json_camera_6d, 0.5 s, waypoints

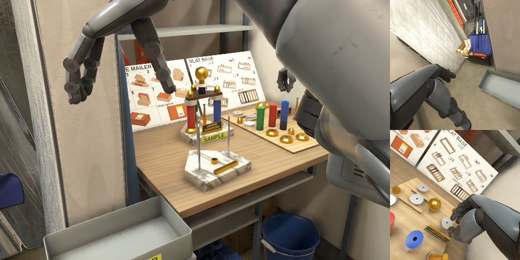R 418 -189 1389, 3 93 37, -50 -31 81, 16, tips 17 32 122, 25 63 124, 6 65 124, -14 66 121. L -96 -60 421, 3 92 39, 100 -5 4, 96, tips 17 13 122, 29 -106 123, 6 -107 125, -18 -107 121. Base. Camera 509, -3 -93 -38
{"right": {"position": [0.418, -0.189, 1.389], "rotation": [-0.865, 0.210, -0.456, -0.502, -0.312, 0.807], "gripper": 0.016, "thumb": [0.017, 0.032, 0.122], "index": [0.025, 0.063, 0.124], "middle": [0.006, 0.065, 0.124], "ring": [-0.014, 0.066, 0.121]}, "left": {"position": [-0.096, -0.060, 0.421], "rotation": [-0.059, -0.386, 0.921, 0.998, -0.053, 0.042], "gripper": 0.096, "thumb": [0.017, 0.013, 0.122], "index": [0.029, -0.106, 0.123], "middle": [0.006, -0.107, 0.125], "ring": [-0.018, -0.107, 0.121]}, "base": [0.000, 0.000, 0.000]}

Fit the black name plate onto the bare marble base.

{"right": {"position": [0.417, -0.171, 1.398], "rotation": [-0.864, 0.215, -0.455, -0.502, -0.319, 0.804], "gripper": 0.022, "thumb": [0.017, 0.027, 0.124], "index": [0.025, 0.066, 0.124], "middle": [0.006, 0.066, 0.125], "ring": [-0.015, 0.066, 0.121]}, "left": {"position": [-0.096, -0.060, 0.420], "rotation": [-0.059, -0.386, 0.921, 0.998, -0.054, 0.042], "gripper": 0.096, "thumb": [0.017, 0.013, 0.122], "index": [0.029, -0.106, 0.123], "middle": [0.006, -0.107, 0.125], "ring": [-0.018, -0.107, 0.121]}, "base": [0.000, 0.000, 0.000]}
